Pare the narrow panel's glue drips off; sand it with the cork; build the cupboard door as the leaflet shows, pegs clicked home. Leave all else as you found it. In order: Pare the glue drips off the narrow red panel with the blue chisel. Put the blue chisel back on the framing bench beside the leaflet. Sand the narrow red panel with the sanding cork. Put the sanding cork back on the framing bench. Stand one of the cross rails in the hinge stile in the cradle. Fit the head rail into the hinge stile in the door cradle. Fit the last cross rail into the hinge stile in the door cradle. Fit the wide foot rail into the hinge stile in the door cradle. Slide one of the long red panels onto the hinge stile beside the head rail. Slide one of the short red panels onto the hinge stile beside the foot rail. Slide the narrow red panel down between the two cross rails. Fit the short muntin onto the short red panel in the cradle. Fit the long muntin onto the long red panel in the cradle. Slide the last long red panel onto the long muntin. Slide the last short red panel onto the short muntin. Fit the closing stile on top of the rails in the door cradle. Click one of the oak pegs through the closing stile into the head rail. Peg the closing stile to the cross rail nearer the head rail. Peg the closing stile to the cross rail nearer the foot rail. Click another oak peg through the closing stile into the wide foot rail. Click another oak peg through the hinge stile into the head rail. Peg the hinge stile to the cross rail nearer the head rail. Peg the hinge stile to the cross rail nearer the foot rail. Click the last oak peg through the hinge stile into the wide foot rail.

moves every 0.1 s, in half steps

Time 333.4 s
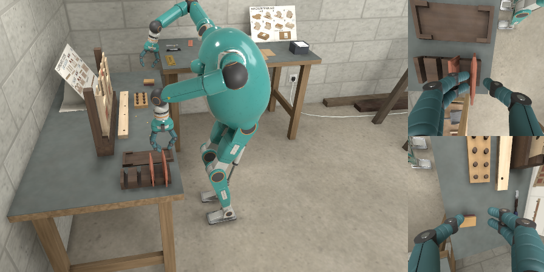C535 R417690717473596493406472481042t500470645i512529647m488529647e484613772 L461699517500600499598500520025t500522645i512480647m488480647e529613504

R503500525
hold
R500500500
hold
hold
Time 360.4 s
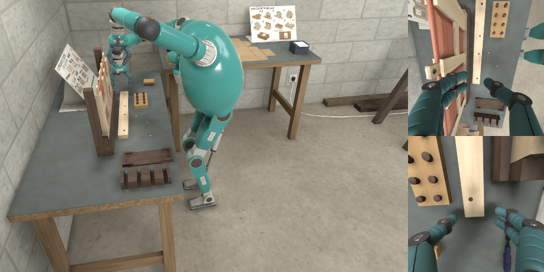C535 R378716696501600500402501481067t500457645i512542646m488542647e405658765 L397652626489599498597511519028t500523646i512478647m488478647e446592569

L537524405497500506500
L535524406499500507500e571516432
L534524408499500507500e577518435
L535524406497500506500e581522439
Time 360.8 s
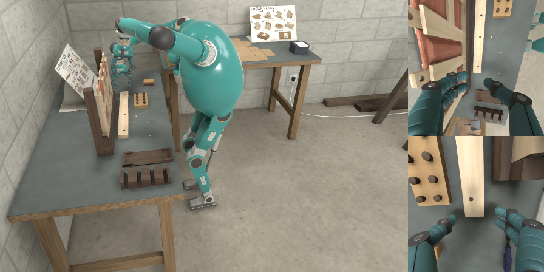C535 R378716696500600500402500481067t500457645i512542646m488542647e405658765 L405657605483599497597517519028t500523646i512478647m488478647e462597553

L535522406499500507500
L535526406499500507500
L535522406497500509500
L535524406497500506500
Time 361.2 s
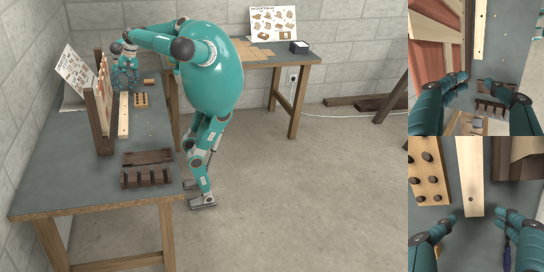C535 R378716696500600500402500481067t500457645i512542646m488542647e406658765 L413663584477597496596523519028t500523646i512478647m488478647e483603541

L534522408497500506500
L534522408499500507500
L533522412499500507500
L531522419497500506500
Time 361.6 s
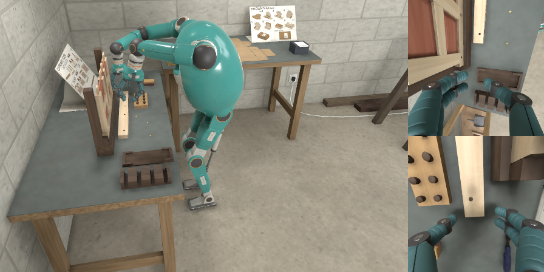C535 R378716696500600500402500481067t500457645i512542646m488542647e406658765 L419667566473596495594527518028t500523646i512478647m488478647e503609537

L522516437497500506500
L515510456
L507504479
hold
